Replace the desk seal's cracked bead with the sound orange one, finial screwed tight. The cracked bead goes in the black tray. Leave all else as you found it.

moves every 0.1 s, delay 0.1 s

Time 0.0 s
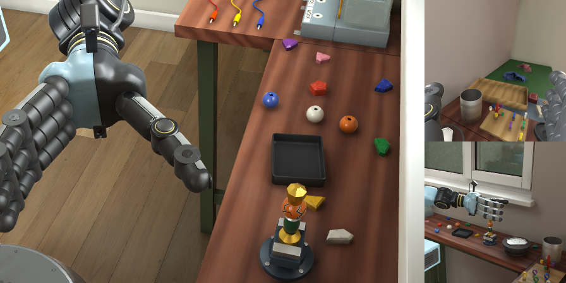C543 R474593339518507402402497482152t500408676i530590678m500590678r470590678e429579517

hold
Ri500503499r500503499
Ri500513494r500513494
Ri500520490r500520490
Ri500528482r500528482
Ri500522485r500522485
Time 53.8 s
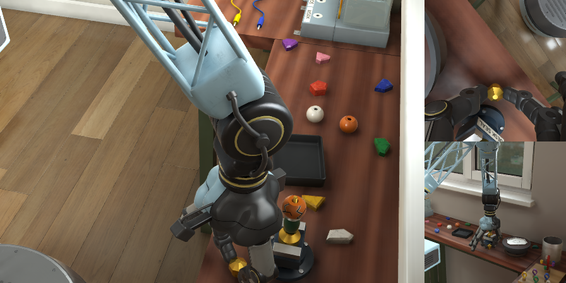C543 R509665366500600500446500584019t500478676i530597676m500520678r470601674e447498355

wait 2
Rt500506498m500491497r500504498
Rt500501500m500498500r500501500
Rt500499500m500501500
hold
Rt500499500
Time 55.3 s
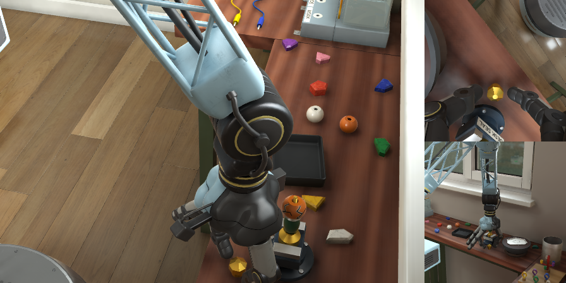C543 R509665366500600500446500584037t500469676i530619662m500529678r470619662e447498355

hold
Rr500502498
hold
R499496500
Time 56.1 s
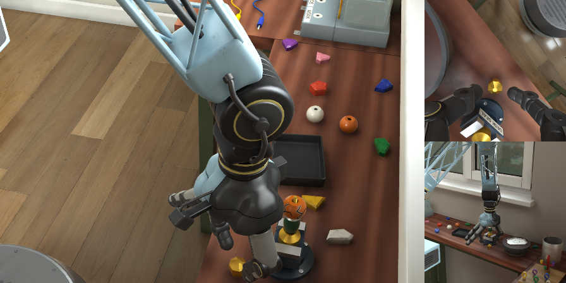C543 R509657366500600500446500584037t500469676i530625657m500529678r470624657e441494355

R507470502503506494500t500496500m500504500
R511467504506510489500t500496500m500504500
R516461504508514484500
R519458505509516482500
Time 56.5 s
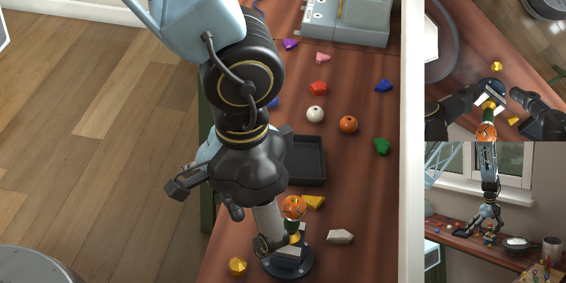C543 R514644368513599505456501590044t500465676i530625657m500533678r470624657e433487356

R518460505509515482500
R516470504508512485500
R512486502505508491500
R507500502503503496500
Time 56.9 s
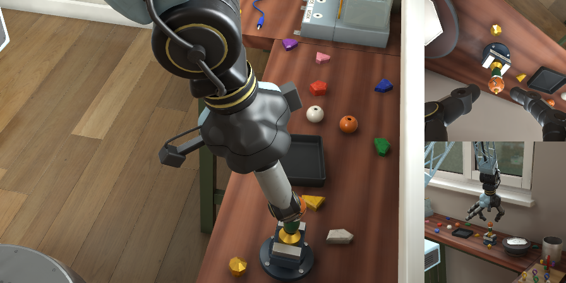C543 R521629370536592511475498597045t500465676i530625657m500533678r470624657e418480356

R504503502501501498500
hold
hold
hold
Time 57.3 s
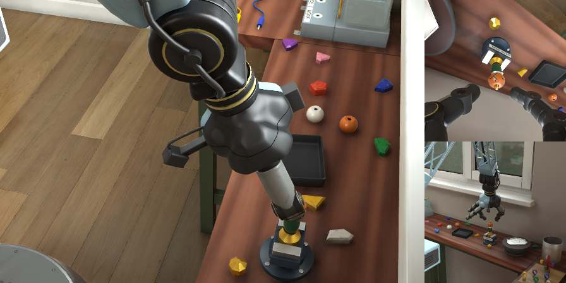C543 R523629370539591511477498597045t500465676i530625657m500533678r470624657e418480355

R502506501t500501500m500499500
R505513503t500504499i500499501m500495499r500499501
R508517504t500502500i500500499m500498500r500501500
R508517504t500503499i500499500m500496499r500500501
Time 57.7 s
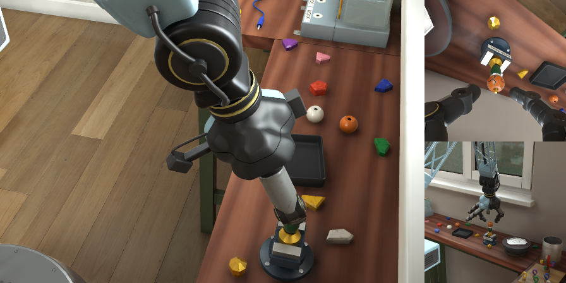C543 R524633371539591512477497597042t500466676i530624657m500531678r470624657e421481355

R506515504t500501500i500501499m500501500r500500499
R505511503i500505496r500499500
R503506501i500505496r500501499
Rt500499500
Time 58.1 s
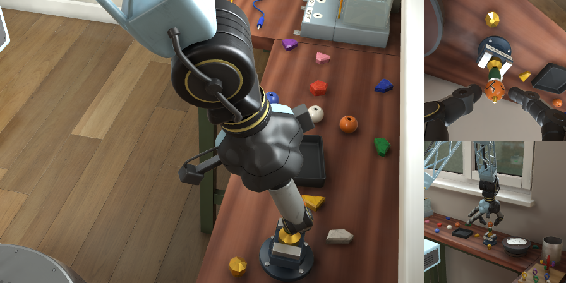C543 R527639373539591512477497597040t500467676i530623658m500531678r470624657e428485355

hold
Rt500501500m500499500
Rt500505500m500496500
Rm500492500
Rm500496500
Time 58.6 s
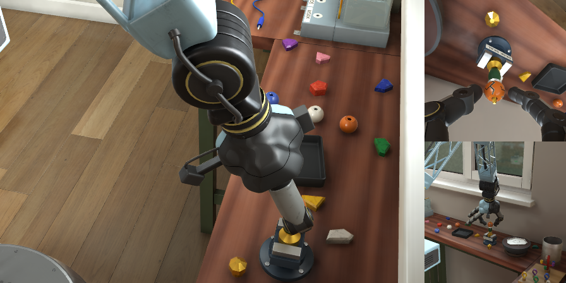C543 R527639373539591512477498597037t500469676i530623658m500529678r470625656e429485356

Rt500504500m500496500
Rt500504500m500496500
Rt500501500m500499500
Rt500504499i500499500m500493498r500496503
Rt500507497i500495504m500488496r500493506
Rt500509497i500492507m500486495r500493506
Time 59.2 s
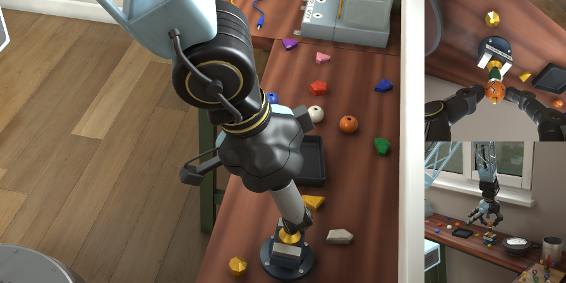C543 R527639373539591512477498597029t500472676i530621660m500524678r470623658e428485356

Rt500510497i500492506m500486496r500492506
Ri500494504r500492506
Ri500495503r500492506
Ri500494504r500492505
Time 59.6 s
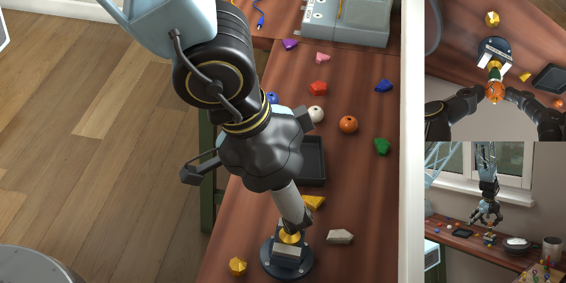C543 R527639373539591512477498597027t500473675i530611668m500523678r470614665e429485356

Ri500492505r500492505
R500498500r500492505
R500491500r500492505
R500482500i500497501r500492504
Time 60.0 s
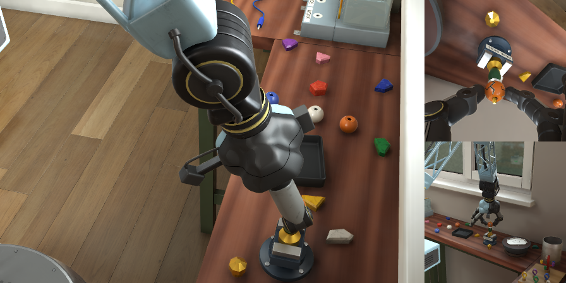C543 R527639373539591512477497597027t500473675i530604672m500523678r470606671e428485356

R499477500i500498501r500493504
R500476501i500498501r500495502
R501478505500499500500i500496502r500496502
R503483510500498500500
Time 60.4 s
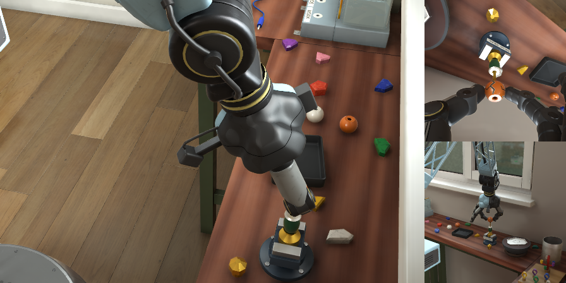C543 R527629373539591511477498597027t500473675i530601674m500523678r470597676e421480357

R505498521500497500500
R508514532501495501500
R510523540500493501500
R510526542500493501500
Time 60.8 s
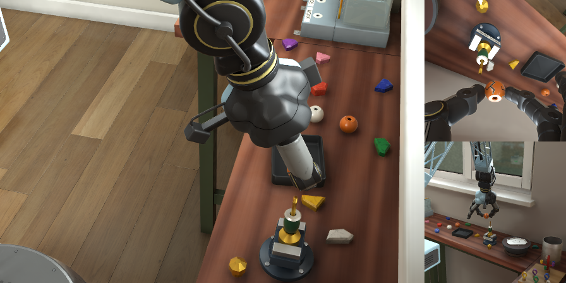C543 R529629382538592514472497596027t500473675i530598675m500523678r470595676e424481359

R510527545500493501500
R510528545500493501500
R511527545500493501500
R510526544500493501500
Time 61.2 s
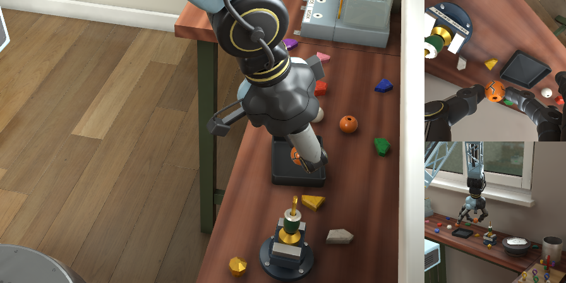C543 R534642403534592518461497592027t500473675i530597675m500523678r470595676e443489369

R509525541500493501500
R509523536501494500500
R506519523
R502515511500499500500
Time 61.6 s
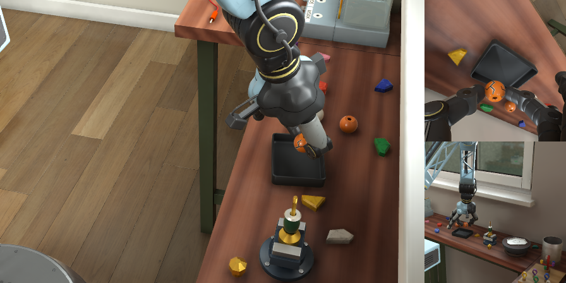C543 R537652419531593521453496588027t500473675i530597675m500523678r470595676e453495375

R500508504
hold
hold
hold
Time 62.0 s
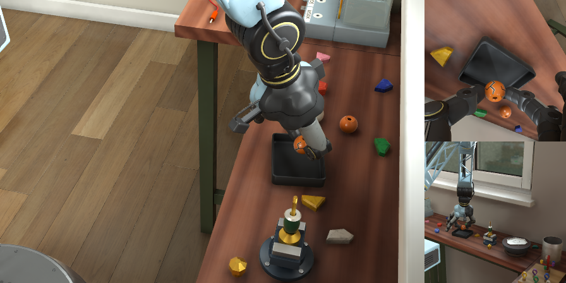C543 R538656422531593521452496588027t500473675i530597675m500523678r470595676e457497378

R500500500
R500502500
R499504501
R499505502
